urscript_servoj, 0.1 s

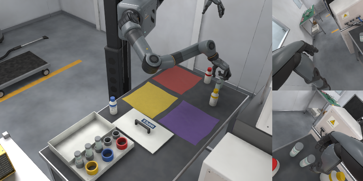R joints 47 44 -55 102 31 -72 61, 640 -101 126, 0 0 -100, 100 5 0, 48, tips 17 15 124, 26 79 125, 6 79 124, -13 40 67. L joints 57 114 -38 142 89 -63 57, 478 267 359, -1 -1 -100, -100 0 1, 96, tips 17 13 122, 29 -106 123, 6 -107 125, -18 -107 121. Torso joints 690. Base. Camera 701 -1469 1039, -32 71 -63, 91 41 0
servoj([0.8229, 0.7670, -0.9650, 1.7777, 0.5441, -1.2599, 1.0669]) # right
rq_move(128) # right
set_thumb([0.017, 0.015, 0.124]) # right
set_index([0.026, 0.079, 0.125]) # right
set_middle([0.006, 0.079, 0.124]) # right
set_ring([-0.013, 0.040, 0.067]) # right
servoj([0.9948, 1.9847, -0.6687, 2.4698, 1.5497, -1.0970, 0.9904]) # left
rq_move(0) # left
set_thumb([0.017, 0.013, 0.122]) # left
set_index([0.029, -0.106, 0.123]) # left
set_middle([0.006, -0.107, 0.125]) # left
set_ring([-0.018, -0.107, 0.121]) # left
set_torso([0.690])
set_base([0.000, 0.000, 0.0000])

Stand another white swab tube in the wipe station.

servoj([0.8146, 0.7616, -0.9709, 1.7653, 0.5331, -1.2457, 1.0675]) # right
rq_move(127) # right
set_ring([-0.013, 0.040, 0.066]) # right
set_base([0.000, 0.000, 0.0001])
